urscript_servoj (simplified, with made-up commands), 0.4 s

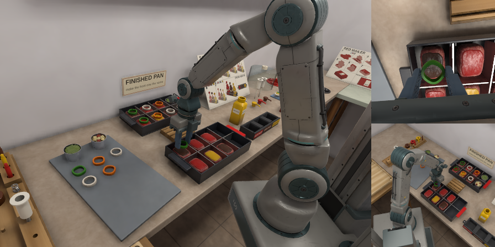R joints 29 16 -21 126 9 39 -1, 323 -284 77, 0 0 -100, -82 -57 0, 41. Torso joints 504. Base. Camera 473 369 578, -19 -83 -53, -98 15 12
servoj([0.4982, 0.2877, -0.3675, 2.1962, 0.1639, 0.6792, -0.0194])
rq_move(160)
set_torso([0.504])
set_base([0.000, 0.000, 0.0000])

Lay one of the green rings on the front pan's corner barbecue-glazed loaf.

servoj([0.5078, 0.3135, -0.3579, 2.2166, 0.1815, 0.6359, -0.0363])
rq_move(165)
set_base([0.000, 0.000, -0.0002])
